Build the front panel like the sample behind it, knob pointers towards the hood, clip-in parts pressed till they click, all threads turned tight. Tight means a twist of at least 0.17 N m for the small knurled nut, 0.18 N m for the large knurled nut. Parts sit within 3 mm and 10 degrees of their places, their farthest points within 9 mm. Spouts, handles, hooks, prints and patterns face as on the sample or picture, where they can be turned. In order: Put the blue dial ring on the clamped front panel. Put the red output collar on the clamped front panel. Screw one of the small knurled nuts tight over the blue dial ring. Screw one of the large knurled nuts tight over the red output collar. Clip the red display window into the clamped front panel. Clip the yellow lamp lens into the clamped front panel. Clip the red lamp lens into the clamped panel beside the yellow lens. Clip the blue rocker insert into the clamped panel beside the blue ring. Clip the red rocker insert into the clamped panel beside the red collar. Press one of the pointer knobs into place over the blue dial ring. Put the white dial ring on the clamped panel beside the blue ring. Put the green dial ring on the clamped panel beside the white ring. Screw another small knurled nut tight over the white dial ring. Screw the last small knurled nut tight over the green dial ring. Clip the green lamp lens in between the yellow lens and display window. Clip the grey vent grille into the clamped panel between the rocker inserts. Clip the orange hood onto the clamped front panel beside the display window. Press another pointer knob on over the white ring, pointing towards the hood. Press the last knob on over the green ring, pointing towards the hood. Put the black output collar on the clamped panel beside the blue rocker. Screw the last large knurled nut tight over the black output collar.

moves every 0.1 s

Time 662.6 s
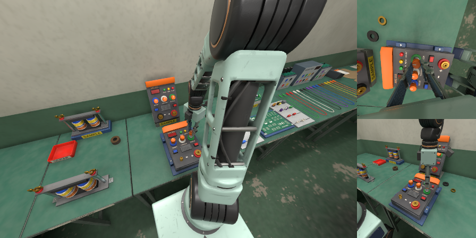C546 R516637361500600500566500425025e519506299

R500505501500498500500
R500508500
R500509500
R500509500
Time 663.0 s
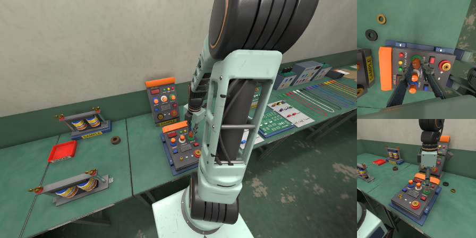C546 R516640361500600500568500426025e520507301

R500510500
R500511500
R500511500
R500513500
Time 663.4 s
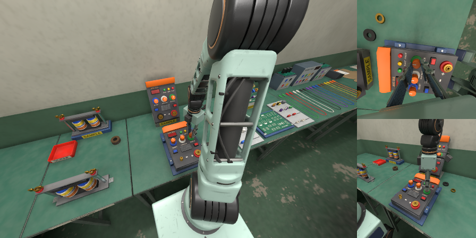C546 R516643362501600500568500426025e520508304

R500514500
hold
R500515500
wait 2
R500510500
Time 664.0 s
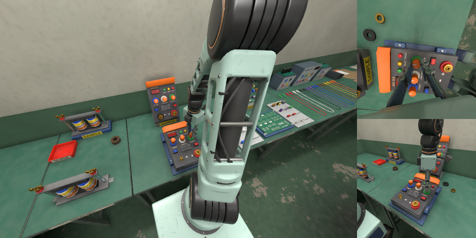C546 R516643362501600500568500427025e520508304

R500505500
R500502500
R500500500
R500499500
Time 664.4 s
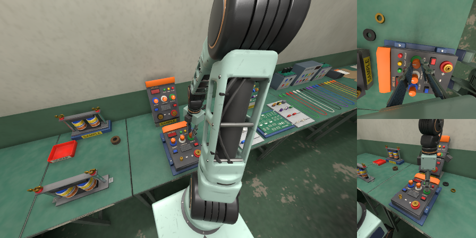C546 R516642361500600500568500427025e520507303

R500498500
hold
hold
R500498500500500500511
hold
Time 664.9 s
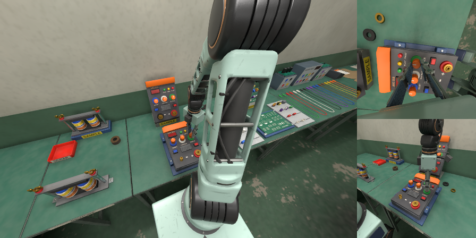C546 R516643361501600500568500427025e520507303

hold
hold
hold
hold
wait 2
